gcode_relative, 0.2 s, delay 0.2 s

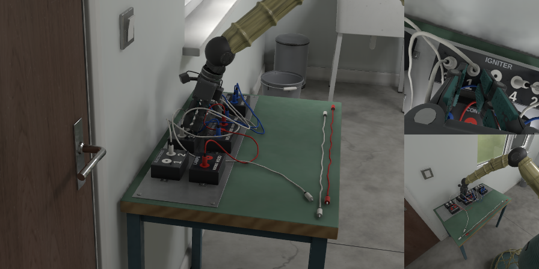R 962 -176 72, 32 -3 -95, -14 -99 -2, 28. Camera 845 1581 802, 5 -91 -40, -100 -6 2

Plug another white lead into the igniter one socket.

G91 G1 X-4.7 Y0.8 Z19.7 A0.0 B0.0 C0.0 S27.8
